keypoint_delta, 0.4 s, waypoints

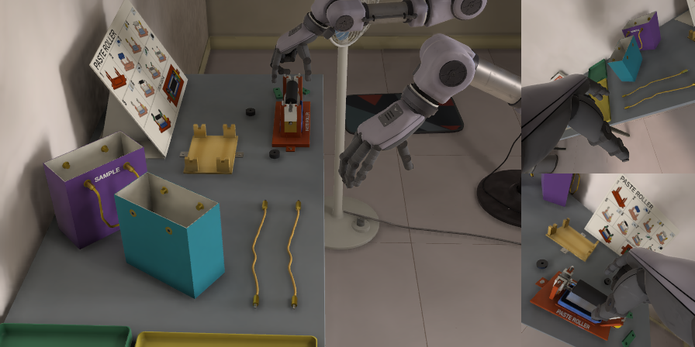R 50 892 1720, 0 100 -1, -100 0 7, 54, tips 15 5 126, 24 91 128, 5 57 111, -11 40 66, -27 38 59. L 182 754 1089, 0 100 0, 98 0 19, 96, tips 15 12 123, 26 -105 124, 5 -106 125, -16 -106 122, -40 -102 103. Base. Camera 1041, -2 57 82, 100 3 0

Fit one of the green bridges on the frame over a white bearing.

R500500498517500502483500506t500483497i502514497m500487464r500500500l500500500 L500500500500499500500499500 B500500500
